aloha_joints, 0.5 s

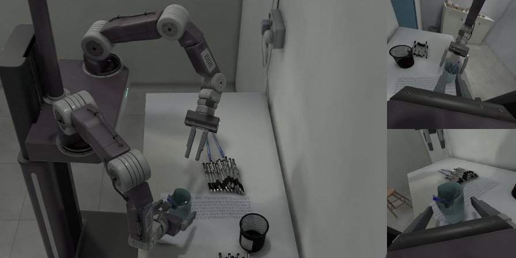R joints 49 82 96 60 61 2, 355 -226 70, 30 81 -50, 94 -35 0, 110. L joints -12 59 95 69 60 35, 399 -97 199, -22 -78 -59, -97 22 7, 24. Torso joints 730. Camera 457 -1340 1485, -3 73 -68, 100 6 2
[-0.201, 1.033, 1.654, 1.203, 1.042, 0.617, 0.22, 0.858, 1.439, 1.669, 1.052, 1.063, 0.033, 1.00, 0.730]

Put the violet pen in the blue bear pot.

[-0.138, 0.838, 1.865, 1.194, 0.848, 0.626, 0.22, 0.981, 1.333, 1.645, 0.874, 1.148, 0.147, 1.00, 0.730]
